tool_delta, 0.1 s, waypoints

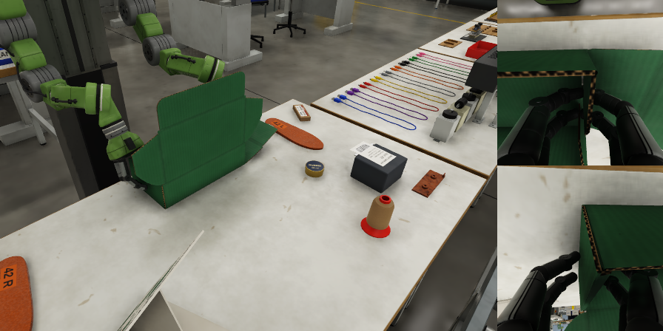R -273 620 741, 41 86 -29, 66 -6 75, 31, tips 19 -7 147, 18 40 146, -18 32 147, -18 -12 146. L -66 638 955, 14 98 -15, 74 0 67, 0, tips 19 13 148, 18 -1 139, -18 -7 142, -18 7 141. Base. Camera 663, 2 60 80, 100 -3 0

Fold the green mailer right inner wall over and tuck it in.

R499499500500500500496t500502500i500499500m500498500r500506500 L501500505500500500500t500494498i500512493m500515492r500485492 B500500500
